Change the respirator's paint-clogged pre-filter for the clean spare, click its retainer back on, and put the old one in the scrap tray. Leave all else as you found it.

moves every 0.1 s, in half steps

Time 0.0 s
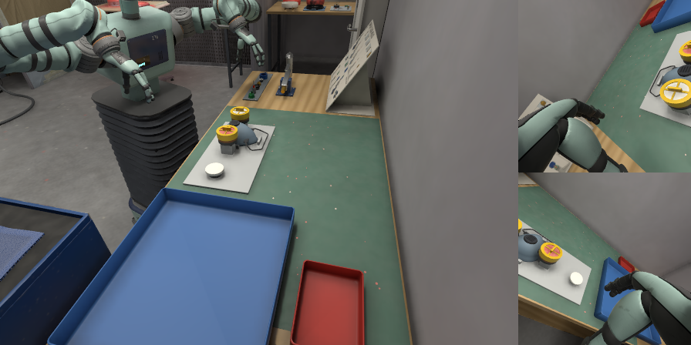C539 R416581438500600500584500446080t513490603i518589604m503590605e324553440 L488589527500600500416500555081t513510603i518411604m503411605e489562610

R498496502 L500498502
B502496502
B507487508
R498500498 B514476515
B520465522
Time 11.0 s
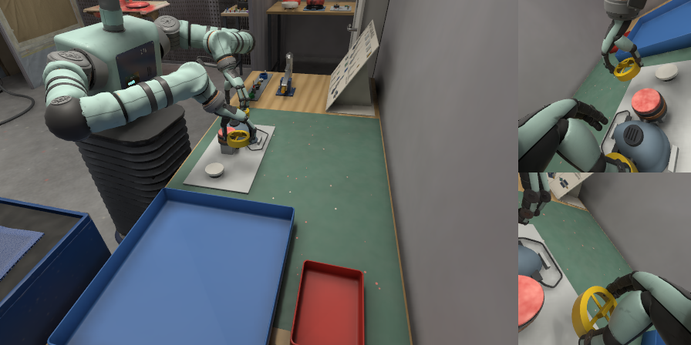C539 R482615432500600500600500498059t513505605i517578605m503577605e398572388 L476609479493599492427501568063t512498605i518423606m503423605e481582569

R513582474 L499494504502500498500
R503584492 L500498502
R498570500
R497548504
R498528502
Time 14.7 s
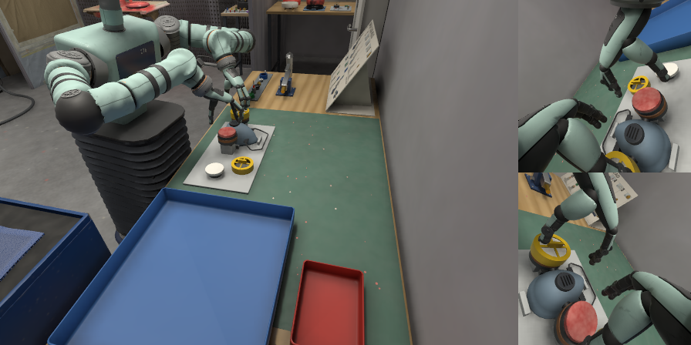C539 R470610455500600499599500515072t513496605i517579607m504583605e403569391 L476609479493600493427500568069t512501604i518420606m503420605e481581569

R498498502
Ri501503498
R500500502i501503498
R500510500i500503498
R500522500i500504498
R498530500502500500500i500504498
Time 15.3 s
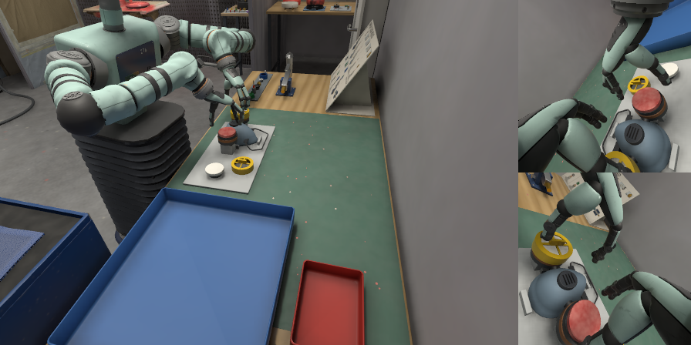C539 R470612455500600499599500516072t513496605i517579607m504583605e403571391 L476609479493600493427500568069t512501604i518420606m503420605e481581569

R498534500i500504498
R498528502
R498520502
hold
hold
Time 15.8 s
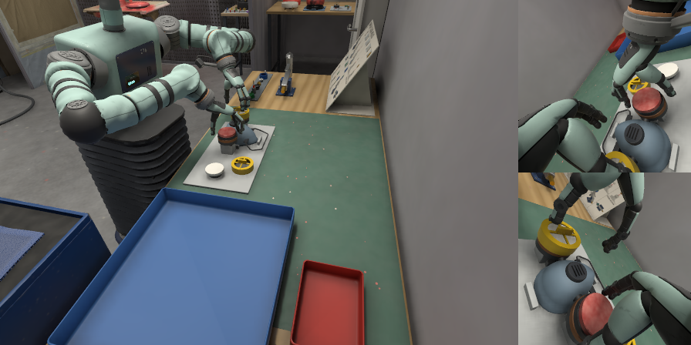C539 R470620455500600500599500516072t513496605i517579607m504583605e403575391 L476609479493600493427500568069t512501604i518420606m503420605e481581569

hold
Rt500505500m500495500
hold
Rm500495500
Rt500504500m500495500
Rt500504500m500495500
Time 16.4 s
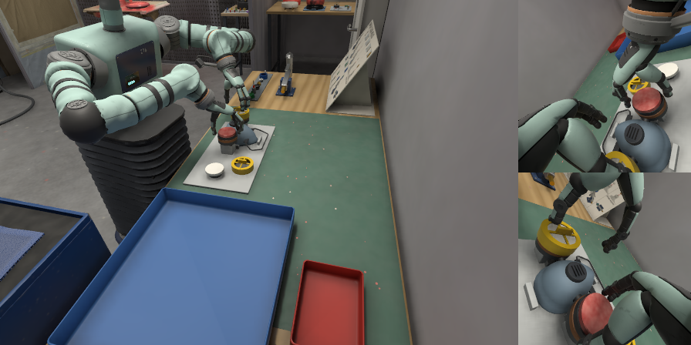C539 R470620455500600500599500516064t513501605i517579607m504577605e403575391 L476609479493600493427500568069t512501604i518420606m503420605e481581569

Rt500504500i501507498m500495500
Rt500504500i501508498m500495500
Rt500504500m499500500
R498498502t500504500
Rt500501500i500501500m500499500
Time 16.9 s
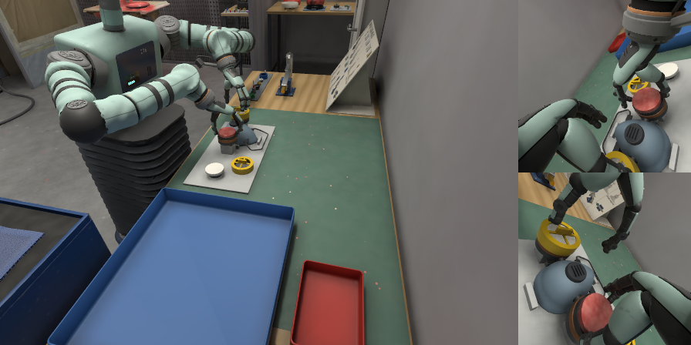C539 R470620455500600500599500516062t513506605i518587605m503574605e403575391 L476609479493600493427500568069t512501604i518420606m503420605e481581569

Rt500505500i500497501m501496500
Ri499496501
R500496502t500506500i500496501
R500494500m500496500
R498490500t500506500i500498501
R498486502t500507500
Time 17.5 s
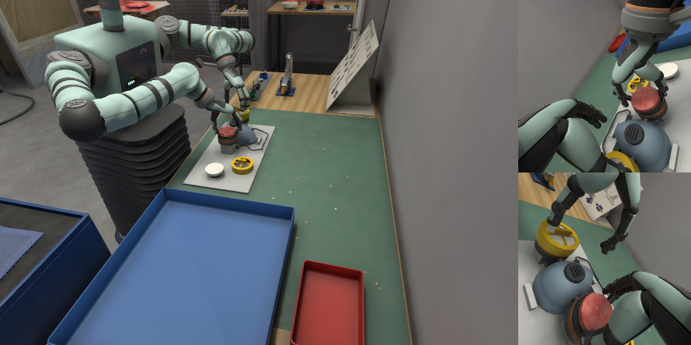C539 R470619455500600500599500515056t513509605i518582606m504572606e403575391 L476609479493600493427500568069t512501604i518420606m503420605e481581569

R498472502t500507499i500497500m500495499
R498450500t500508499i500497500
R497444479500504500500t500508499i500498500m500494499 L495496493
R499448445500512500500m500493499 L492496478500498500500
R498464415500522500500t499508499 L487498457502496498500
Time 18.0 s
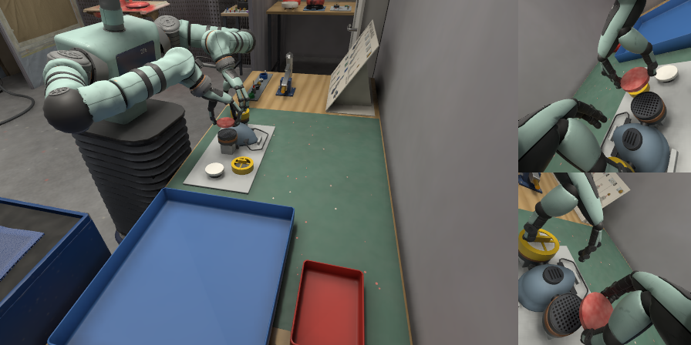C539 R470607446500600500600500509051t513510604i518575608m503573605e399567388 L475609476493600493426500568069t512501604i518420606m503420605e482581566

R497484400500530500500 L481496434502496498500
R497494396500532500500e453498480 L477496419502496498500e493500410
R499498398500532502500 L476498413503494496500
R499498398498534500500 L477498411501494496500
R497496398498534500500 L477496411501494496500
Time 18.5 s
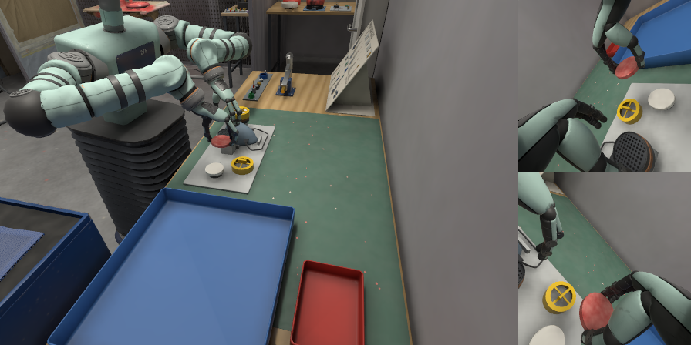C539 R470607417500600501597500478051t513510604i518575608m503572605e385565383 L470609452496600496423499564069t512501604i518420606m503420605e479578541

R497496400498532500500 L475496411503494496500
R499498400498532500500 L475496411503496496500
R499498400498534500500 L477500411501496496500
R499496400498534500500 L476508413501494496500
R499496400498534500500 L481528432501494496500
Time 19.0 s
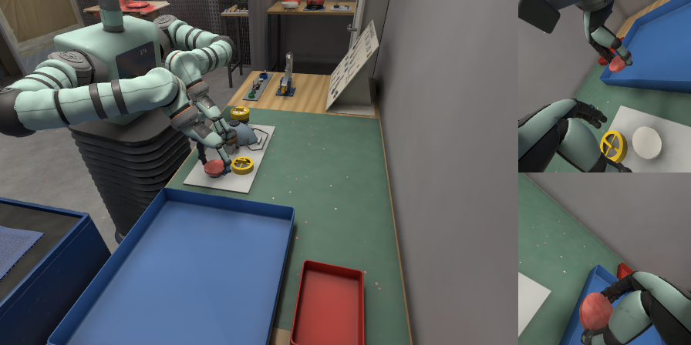C539 R470607391500600501587501451051t513510604i518575608m503572605e377563381 L464610429498600499420499560069t512501604i518420606m503420605e465575516

R498496402500532500500 L489552460501494496500
R500496403498532500500 L495558483
R501498401498534500500 L498548498498498498500
R501500401498534500500 L499528504
R498504402498534500500 L497510504
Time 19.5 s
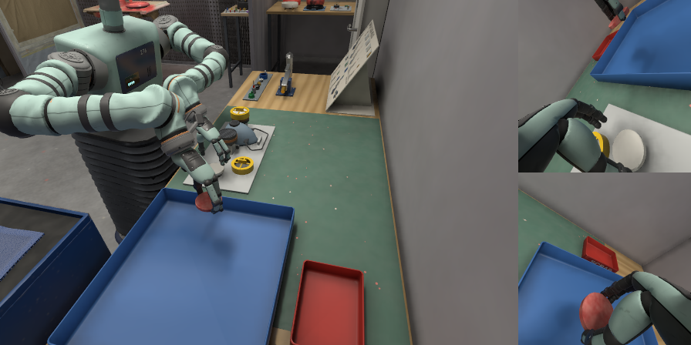C539 R470607359500600501565501424051t513510604i518575608m503572605e379564381 L462623423500600500418500558069t512501604i518420606m503420605e459581510

R498512402498532500500
R500522405498532500500
R499536413496526499500
R499548423496514499500
R500546439498506500500
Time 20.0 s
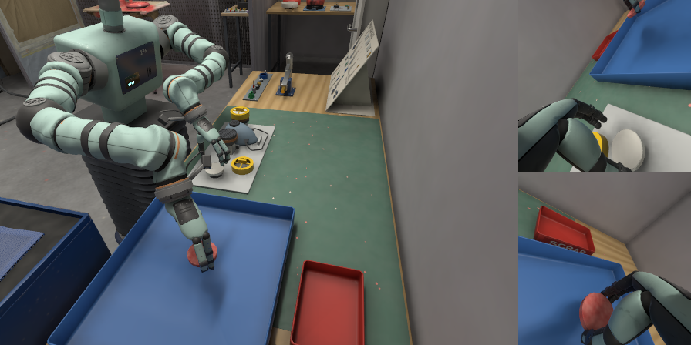C539 R469617334500600501546501411051t513510604i518576608m503573605e388570384 L462624423500600500418500558069t512501604i518420606m503420605e459581510

R501536460
R500520478
hold
R499498504
hold
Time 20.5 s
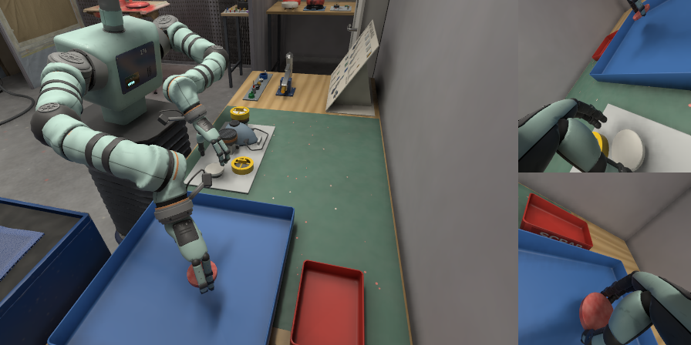C539 R469622329500600501546501411051t513510604i518576608m503573605e392573385 L462623423500600500418500558069t512501604i518420606m503420605e459581510

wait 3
R499494506 L499496504
hold
hold
R497494504
hold
L497498504
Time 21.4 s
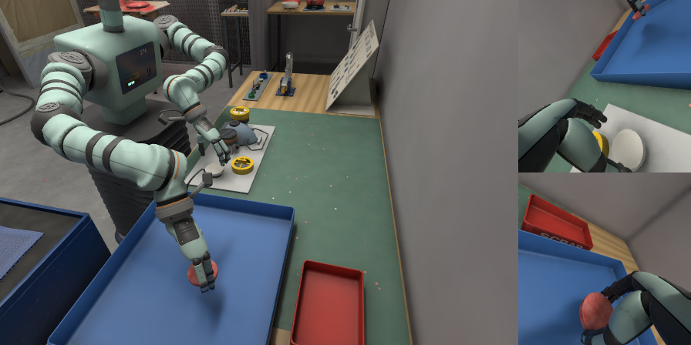C539 R470622329500600501546501411051t513510604i518576608m503573605e392573385 L462624423500600500418500558069t512501604i518420606m503420605e459581511

L497508504
L497520506
L497528506
L497532504
L498526502
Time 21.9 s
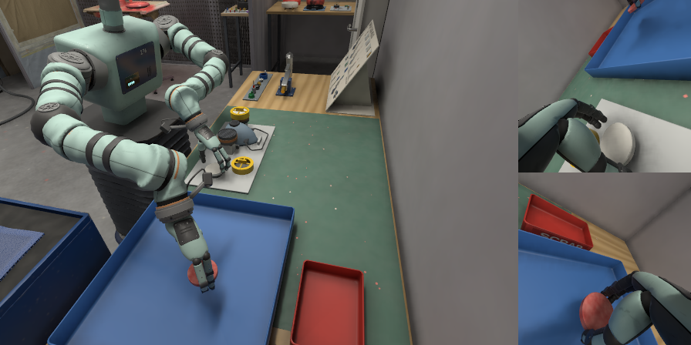C539 R470621329500600501546501411051t513510604i518576608m503573605e392573385 L462631423500600500418500558069t512501604i518420606m503420605e459585511

Rt498509500i499501499m501492499 L497518504
L499508504
L499500504500500502500
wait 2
Lt500497500i500502500m500503500
Rt501509499 Lt500495500i500504500m500505500
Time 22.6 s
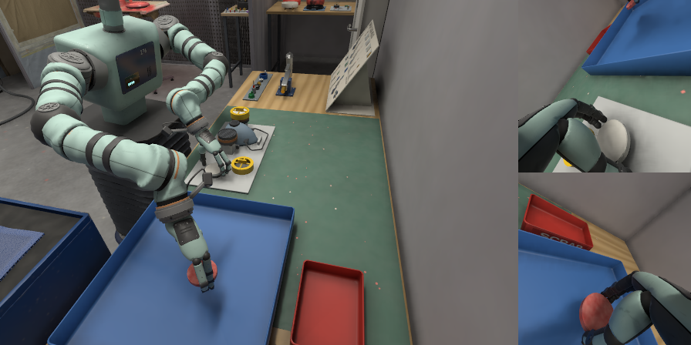C539 R470621329500600501546501411051t511510605i517575608m504572605e392573385 L462633423500600500418500558068t512501604i518421606m503420605e458587511

Lt500495500m500505500
Lt500495500i500504500m500505500
Lt500495500i500504500m500505500
Lt500495500i500504500m500505500
Lt500495500i500504500m500505500
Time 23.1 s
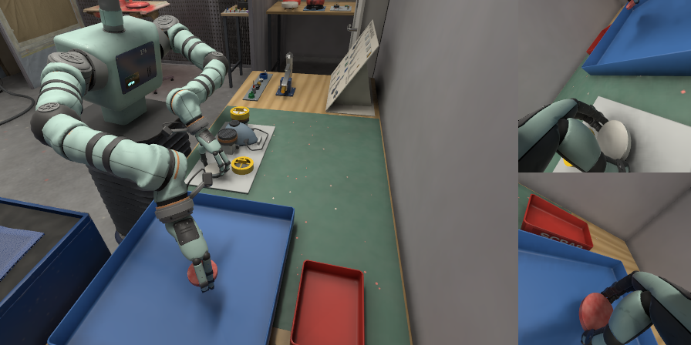C539 R470621329500600501546501411051t512510605i517575608m504572605e392573385 L462633423500600500418500558055t512494604i517426606m503428605e458587511

Lt500501500i500504500m500502500
Lt500499500i500499500m501500500
Lt500494500i500501500m500501500
L497492504t501489500i500503500m500502500
L498478502t501491500i500505500
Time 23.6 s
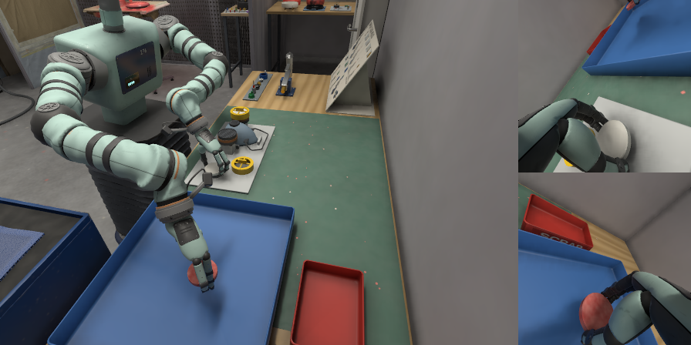C539 R470622329500600501546501411051t512510605i517575608m504572605e392573385 L462632423499600500418500558051t513492605i518428606m503429605e458586511

L500458502i500506500m500504500
L499432504
L499412508t500492499
L502412525
L508422546e532460528
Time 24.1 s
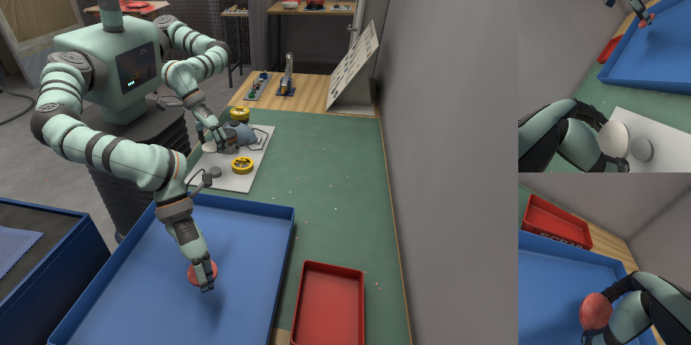C539 R469622329500600501546501411051t512510605i517575608m504572605e392573385 L463613427500600500418500558051t513492604i518428606m503429606e462578512

L518454572
L523486593
L525502602
L522504595
L516502574
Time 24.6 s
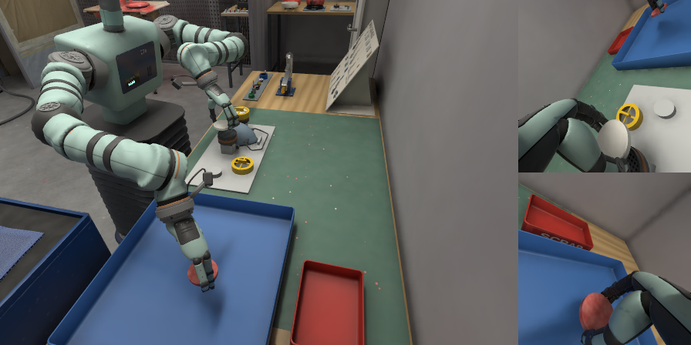C539 R470621330500600501546501411051t512510604i517575608m504572605e392573385 L469610450500600499418501558051t513492604i518428606m503429606e475576532

L510502550
L504502527502498500500
hold
L500496502502500500500
L500496502
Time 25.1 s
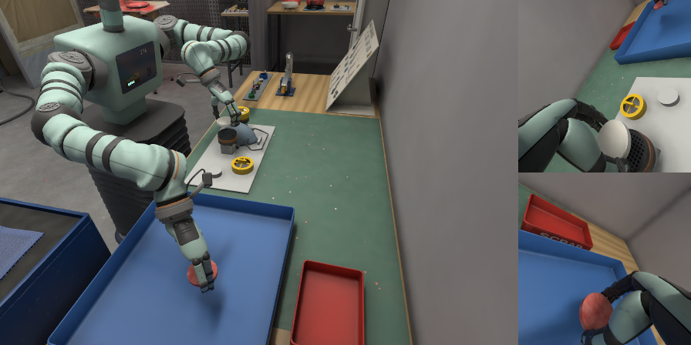C539 R470622329500600501546501411051t512510604i517575608m504572605e392573385 L470610455500600500418500557051t513492604i518428606m503429606e478576538

Ri501502499m500493499
L497500504
L499508504
L499518506t499492500m501504499
L499526506
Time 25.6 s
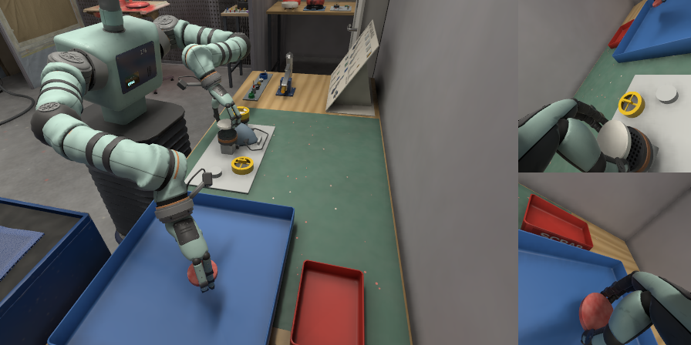C539 R470621329500600501546501411051t512510604i518575608m503572605e392573385 L470613455500600500418500557051t513492604i518428606m503429605e478578538

L499530504
L499526504
L499518504
L498512502
L498508502
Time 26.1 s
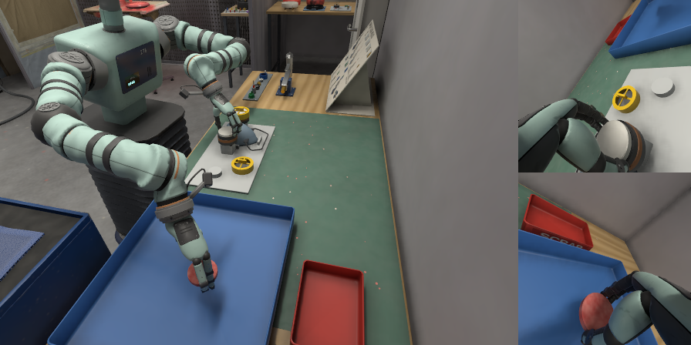C539 R470621329500600501546501411051t512510604i518575608m503572605e392573385 L470620455500600500418500557051t512492605i518429606m504429605e477582539

hold
hold
hold
L499500504t501493500i500503500m500502500
Lt500498500i500501500m500501500
Lt500501500i500499500m500499500
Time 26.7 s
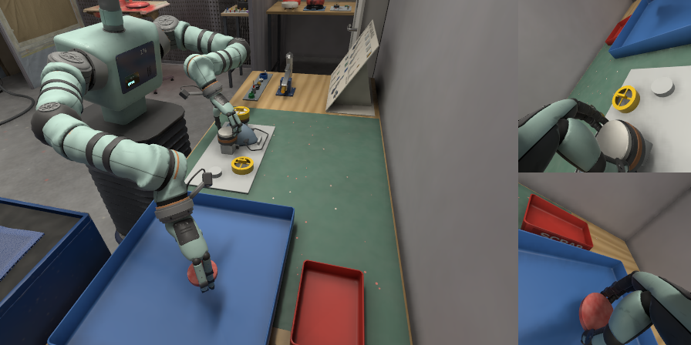C539 R470622329500600501546501411051t512510604i518575608m503572605e392573385 L470620455500600500418500557052t512493605i518428606m504429605e477583539

Lt500501500i500499500m500499500
Lt500502500i500498500m500498500
L500494502t500503500i500497500m500497500
L500478502t500506500i500494500m500493500
L500462498t500512500i500488500m500489500
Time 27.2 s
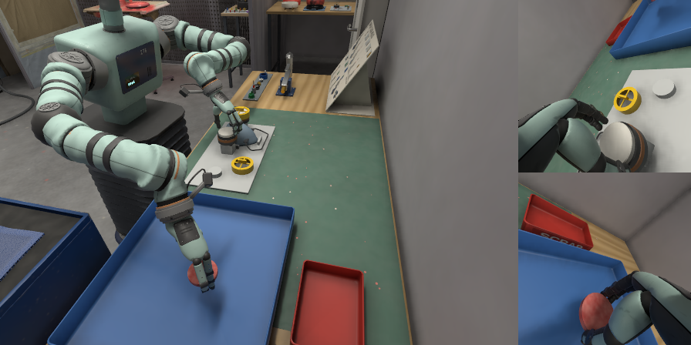C539 R470622329500600501546501411051t512510604i518575608m503572605e392573385 L471617455500600500418500557062t512498605i518423606m504424605e477582539

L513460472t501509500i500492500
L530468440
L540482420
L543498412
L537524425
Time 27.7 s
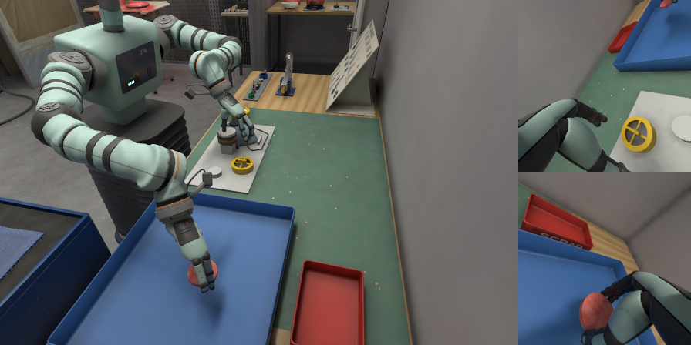C539 R470622329500600501546501411051t512510604i518575608m503572605e392573385 L480613436499600501418498557075t513505605i518420607m504416605e471578525

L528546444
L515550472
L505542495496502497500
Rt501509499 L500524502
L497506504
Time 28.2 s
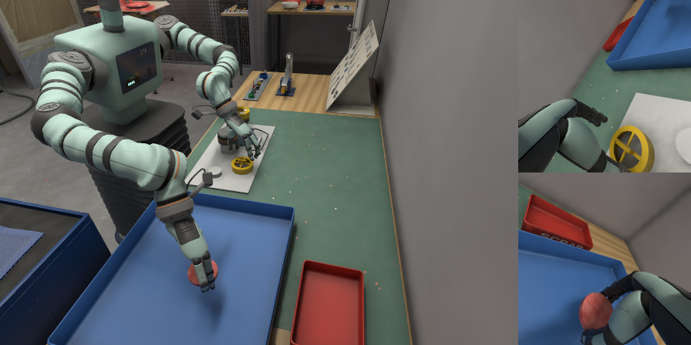C539 R470621330500600500546500411051t513510604i518576608m503572605e392573385 L483624430500600500418500558075t513505605i518420607m504416605e466583519

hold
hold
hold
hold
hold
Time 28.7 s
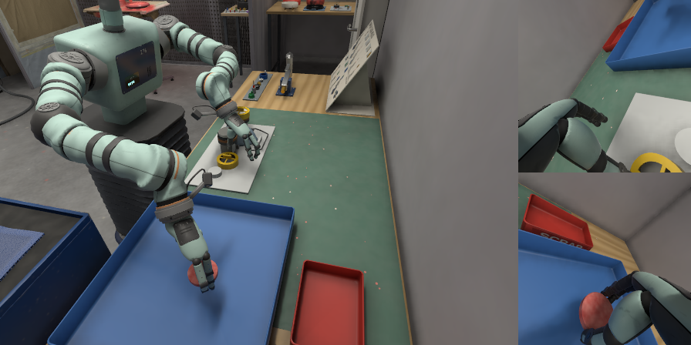C539 R470622329500600501546501411051t513510604i518576608m503572605e392573385 L483624430500600500418500558075t513505605i518420607m504416605e466583519

L486496510
L473496518
L459498526500498500500
L450498530
L455496527
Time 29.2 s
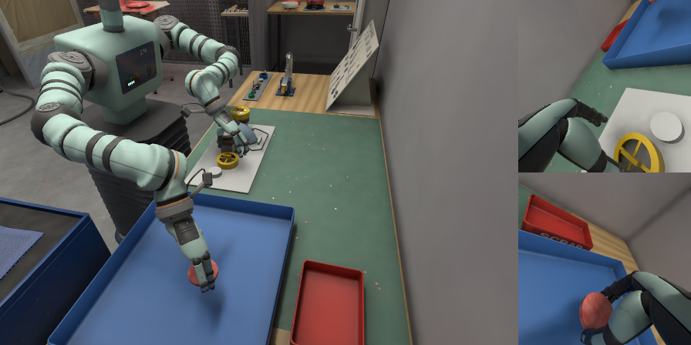C539 R470621329500600501546501411051t513510604i518576608m503572605e392573385 L474624435500600500418500557075t513505605i518420607m504416605e468585522

L468496521
Rt499508499 L484498511
L493498505
L497496504
hold
Rt498509499i500500499
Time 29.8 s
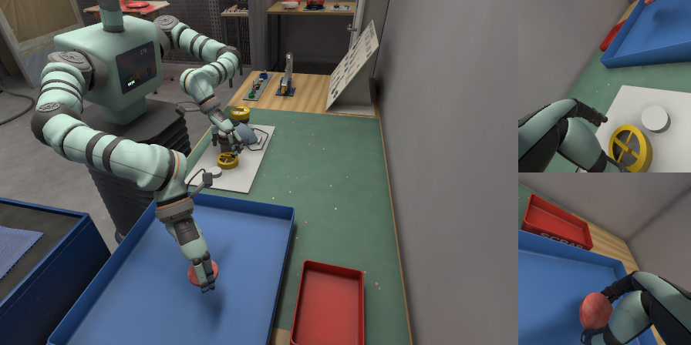C539 R470622329500600501546501411051t513510604i518576608m503572605e392573385 L471624437500600500418500557075t513505605i518420607m504416605e469586524

hold
L498504502
L498518502
L499530504
L499538504
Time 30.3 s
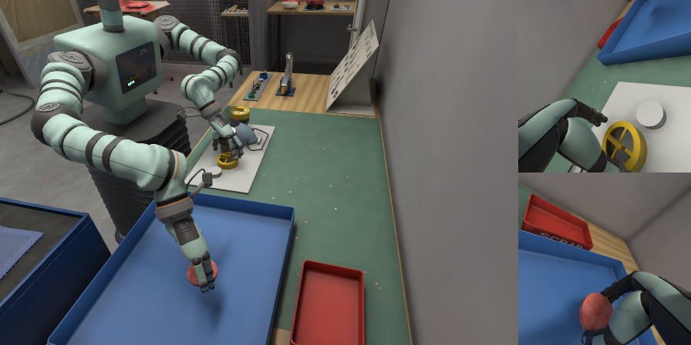C539 R470622329500600501546501411051t512510604i518575608m503572605e392573385 L471630437500600500418500557075t513505605i518420607m504416605e468588524

L499536504
Rt501509500i500502499 L500526502
L498514502
L497504504
Li500496498
